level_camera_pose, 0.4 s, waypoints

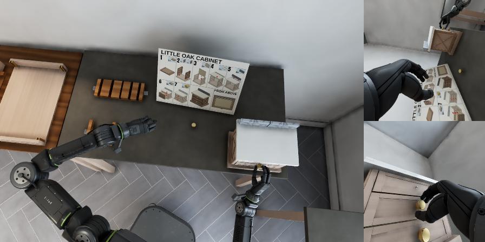R 358 1095 163, 8 0 100, 57 -82 -5, 29, tips 12 19 104, 19 60 105, 4 60 105, -8 35 49, -19 35 45. L -128 966 332, 34 71 62, -93 35 11, 28, tips 13 -19 104, 20 -59 105, 5 -60 106, -8 -34 55, -18 -33 50. Base. Camera 2087, 1 94 33, 100 -1 0
R590774291508500600557418495029t500500500i500500500m500500500r500500500l500500500 L468742333534571562407535511028t500500500i500500500m500500500r500500500l500500500 B500500500

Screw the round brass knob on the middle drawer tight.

R589773290507502600557418498029i501500501r500499503l501498504 Lt500501500m500499500r500499500l501500499
